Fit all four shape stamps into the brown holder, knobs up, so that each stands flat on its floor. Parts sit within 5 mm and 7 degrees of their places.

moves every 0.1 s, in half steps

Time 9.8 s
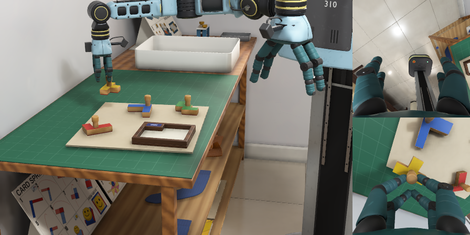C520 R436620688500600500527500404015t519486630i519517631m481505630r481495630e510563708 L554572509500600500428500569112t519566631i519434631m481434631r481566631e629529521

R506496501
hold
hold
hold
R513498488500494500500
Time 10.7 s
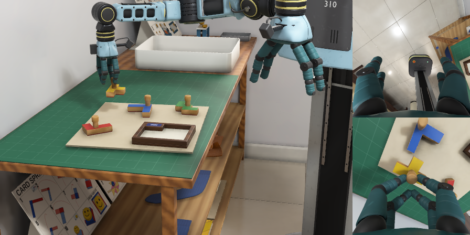C520 R442620679500600501541501409015t519486630i519517631m481505630r481495630e512567710 L554572509500600500428500569112t519566631i519434631m481434631r481566631e629529521

R598496381498430501500e518524511
R604496371498420501500e509508506
R606498367499416498500
R608498366498414497500
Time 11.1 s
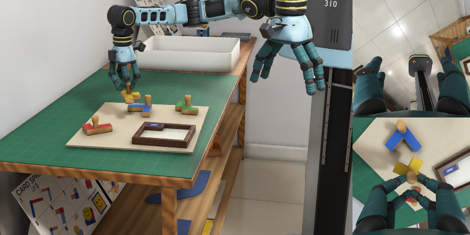C520 R458619659498600501575502434015t519486630i519517631m481505630r481495630e515570711 L555572509500600500428500569112t519566631i519434631m481434631r481566631e629529521

R607498365498412497500
R607496365496410498500
R605496369496412498500e446326443
R605498373496414498500e447312410
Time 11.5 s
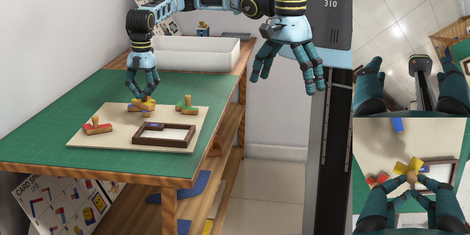C520 R474619637498600500597502477015t519486630i519517631m481505630r481495630e508555707 L554572509500600500428500569112t519566631i519434631m481434631r481566631e629529521

R608500374498418497500e453340386
R605502373496426495500
R598502381496436495500
R579508405496452495500
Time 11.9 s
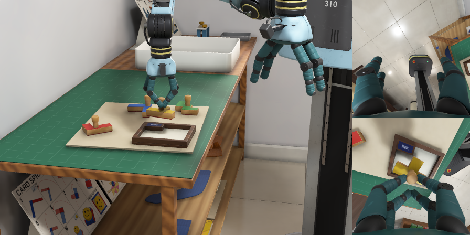C520 R489619617499600500599501517015t519486630i519517631m481505630r481495630e501533688 L554572509500600500428500569112t519566631i519434631m481434631r481566631e629529521

R557516433496466498500
R534534462496480498500t500514495i500475488
R517550483
R506552495
